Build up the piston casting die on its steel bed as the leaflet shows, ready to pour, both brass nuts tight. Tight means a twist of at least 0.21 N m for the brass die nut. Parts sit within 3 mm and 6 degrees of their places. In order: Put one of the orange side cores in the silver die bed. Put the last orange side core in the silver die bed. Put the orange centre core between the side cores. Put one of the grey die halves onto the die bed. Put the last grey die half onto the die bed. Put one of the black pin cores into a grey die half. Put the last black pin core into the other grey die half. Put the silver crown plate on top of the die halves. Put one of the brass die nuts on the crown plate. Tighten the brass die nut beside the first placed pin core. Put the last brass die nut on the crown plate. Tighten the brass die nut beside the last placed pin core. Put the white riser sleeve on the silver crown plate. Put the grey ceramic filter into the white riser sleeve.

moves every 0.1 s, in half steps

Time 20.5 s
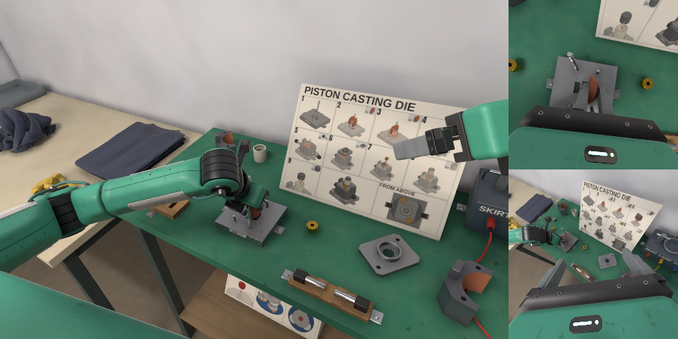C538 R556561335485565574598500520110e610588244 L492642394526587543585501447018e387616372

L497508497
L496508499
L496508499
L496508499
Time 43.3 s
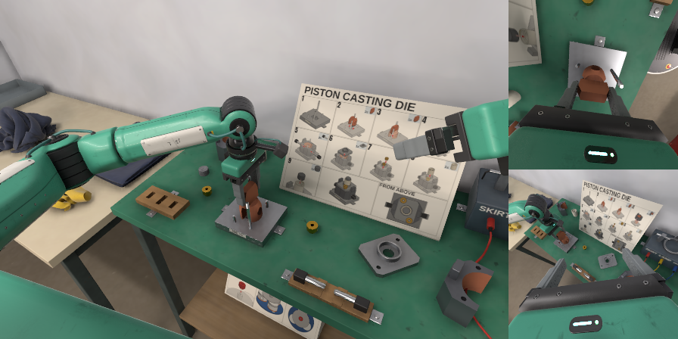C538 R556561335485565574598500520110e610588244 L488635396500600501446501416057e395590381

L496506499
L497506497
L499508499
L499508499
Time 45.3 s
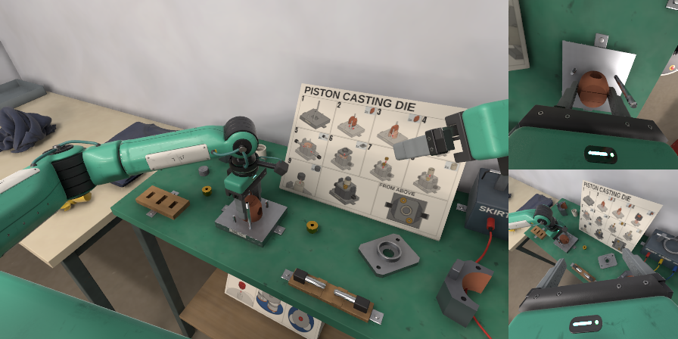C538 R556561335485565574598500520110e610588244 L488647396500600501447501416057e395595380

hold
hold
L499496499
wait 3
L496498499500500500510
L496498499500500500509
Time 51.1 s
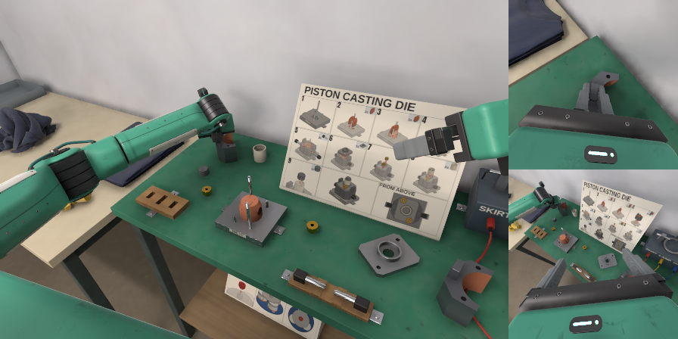C538 R556561335485565574598500520110e610588244 L460640475488576564598500519016e395597380

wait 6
L496498499
hold
hold
L497486494
L498470487499504499500
L504444467499510499500
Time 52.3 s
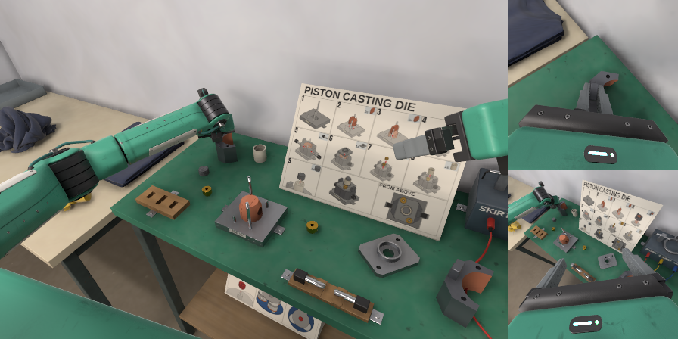C538 R557562336485566574598500520110e610588244 L459639475488576564598500518014e393597380

L510418446500514497500
L517400419501520496500
L519404405501526499500
L522412396503528497500
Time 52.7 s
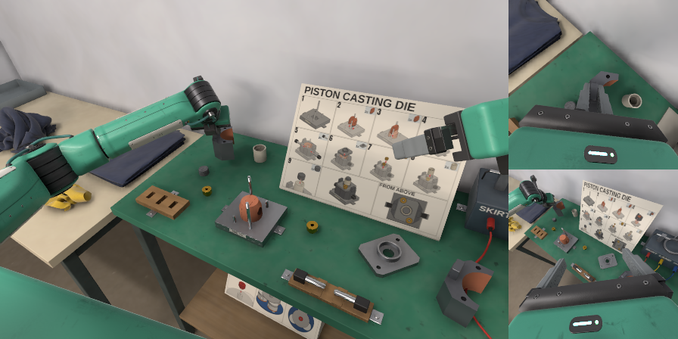C538 R556561335485565574598500520110e610588244 L462624459497578563600501504014e382593380

L522420393501530496500
L523426389501532496500
L523432384503532497500
L526444378503534497500
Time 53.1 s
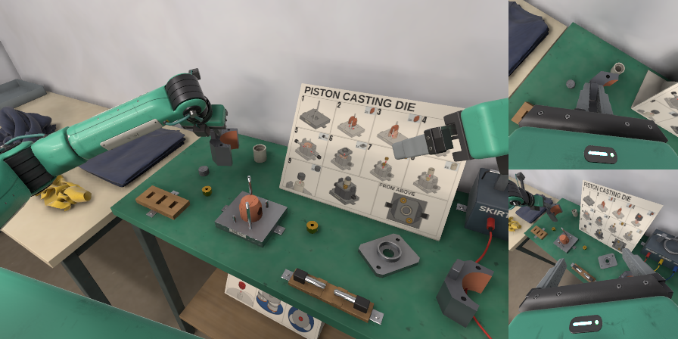C538 R556561336485566574598500520110e610588244 L467613436511579561598501481014e372591379

L526454375504534496500
L524466376506534494500
L522472382506532494500
L518480401504528496500
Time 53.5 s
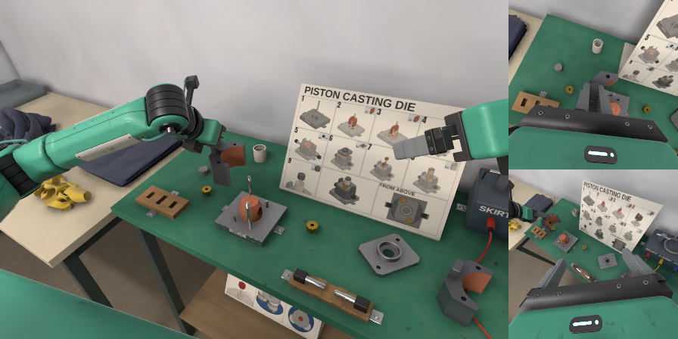C538 R556561335485566574598500520110e610588244 L472608411527577557590500457014e367592377

L514486425504520496500
L509490453504512496500e496500499
L505490474503506497500e497500500
L500488489503504497500e496500499
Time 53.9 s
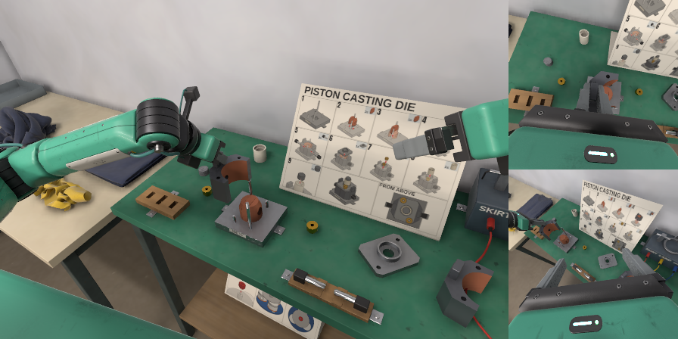C538 R556561335485566574598500520110e610588244 L474609400533577555585500448014e366593377

Le496500499
hold
hold
hold
hold
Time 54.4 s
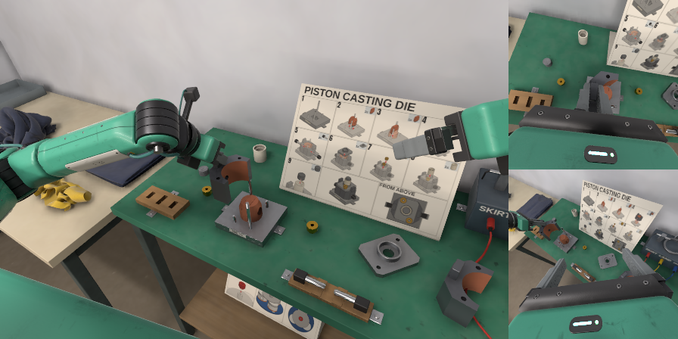C538 R556561335485566574598500520110e610588244 L474609400534576555585500447014e366593376

L498486493501500496500
hold
hold
L498488496
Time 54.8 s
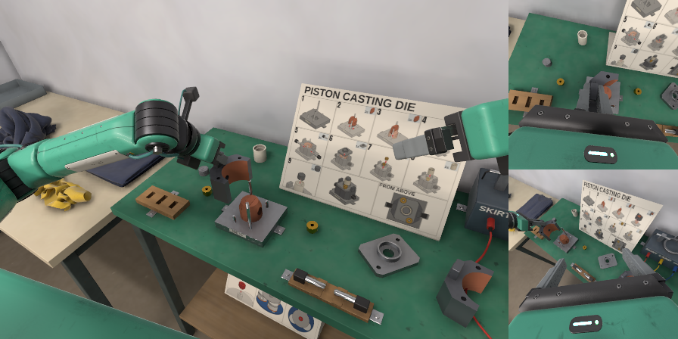C538 R556561335485566574598500520110e610588243 L474608400535576555585500447014e366593376

hold
L497488494500500497500
hold
hold
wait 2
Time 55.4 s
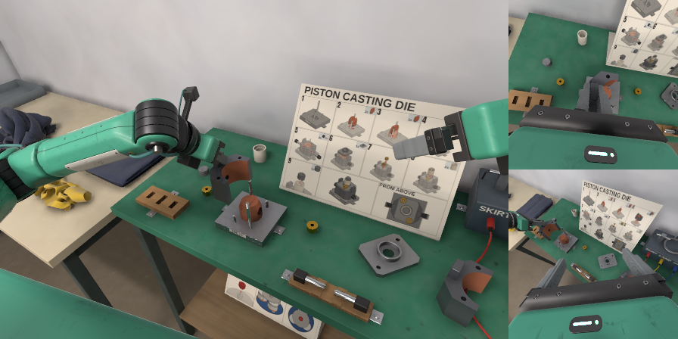C538 R556561335485566574598500520110e610588243 L474608400535576555585500447014e366593376

L499490499
L501492501
L506494506
L510496510
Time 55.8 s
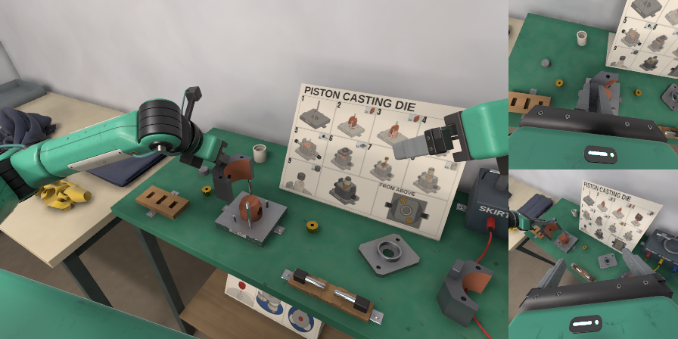C538 R556561335485566574598500520110e610588243 L475609401535576555585500447014e367593377

L510496513
L509496511
L504494507
L501492501501500499500
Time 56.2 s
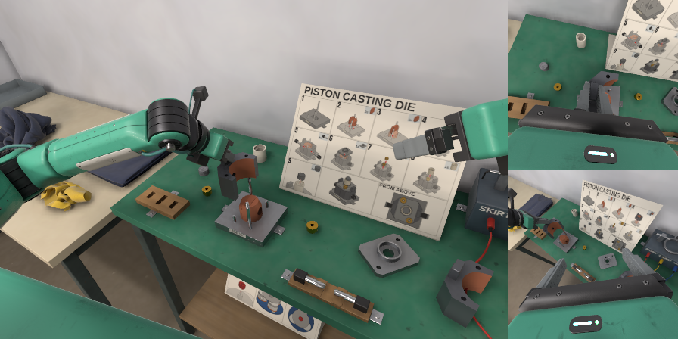C538 R556561336485566574598500520110e610588243 L478610404535576555585500447014e369594377

hold
L498488496
hold
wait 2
L497492494
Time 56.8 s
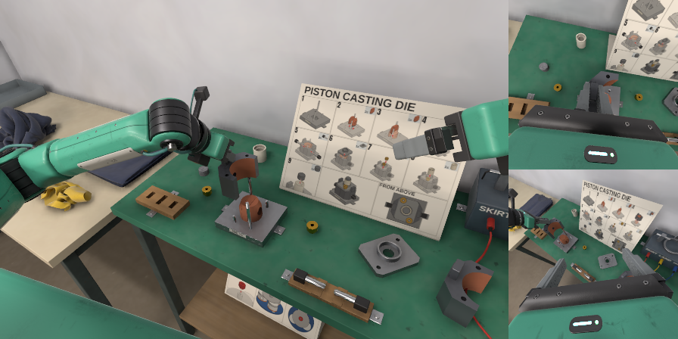C538 R556561335485566574598500520110e610588243 L478611405534576556585500447014e369594377

L497496494
L497500494
L496500496
L496500496
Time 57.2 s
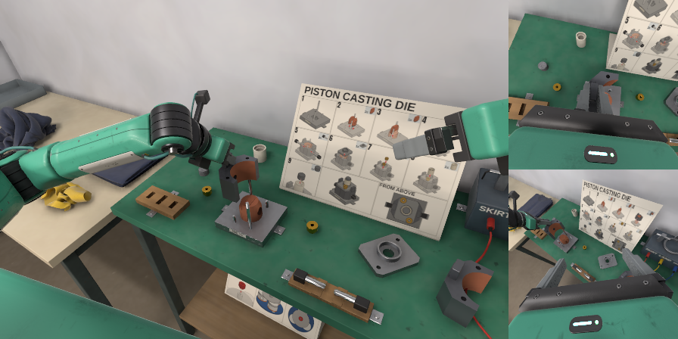C538 R556561335485566574598500520110e610588243 L478612405534576556585500447014e369595377

L497500494
L497502494
L497500494
L497500494
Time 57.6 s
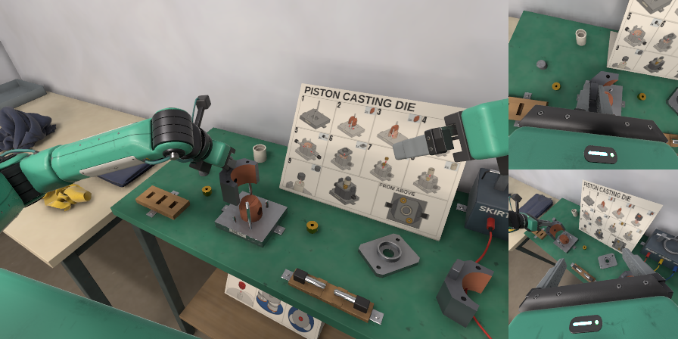C538 R556561336485566574598500520110e610588243 L478615405534576556585500447014e369596376

L497500494
L497500494
L497500494
L498502496
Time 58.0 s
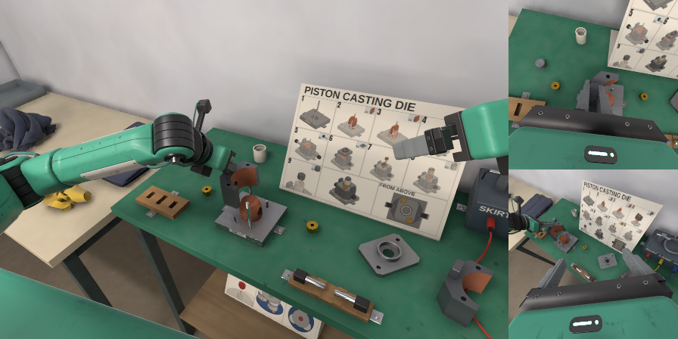C538 R556561335485566574598500520110e610588243 L478618405534576556585500447014e368598376

L497502494
L497500494
L497498494e500498500
L498500496
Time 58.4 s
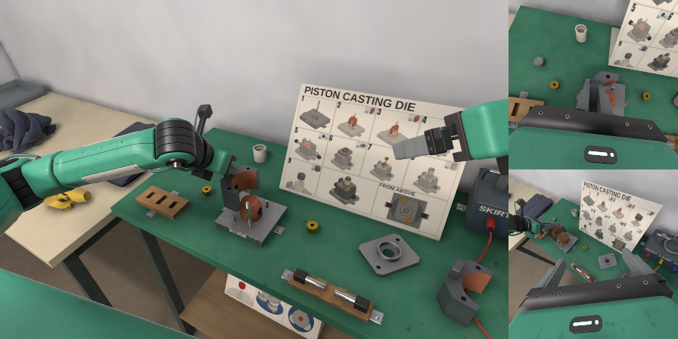C538 R556561335485566574598500520110e610588244 L478620404534576556585501447014e368599375

L498500496
L497500494
L497500494
L497500494
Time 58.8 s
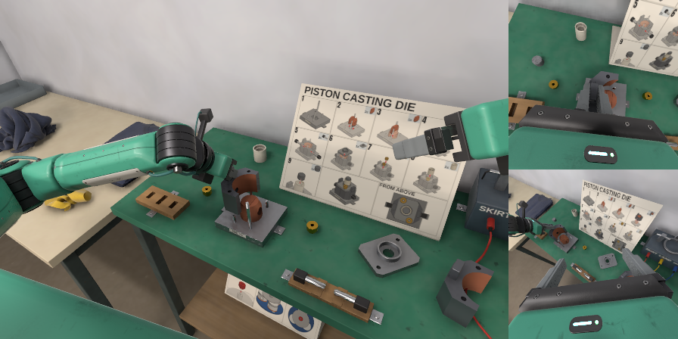C538 R556561335485566574598500520110e610588244 L478623405534576556585500447014e368600375

L497500494
L497500494
L497502494
L498500496
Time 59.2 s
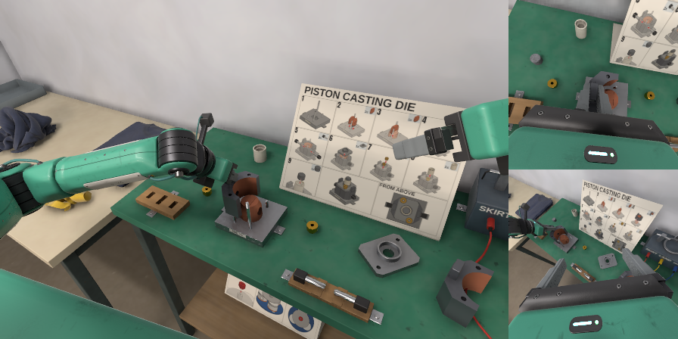C538 R556561335485566574598500520110e610588244 L478626404534576556585500447014e367601374

L498500496
L497500494
L497500494
L498500496
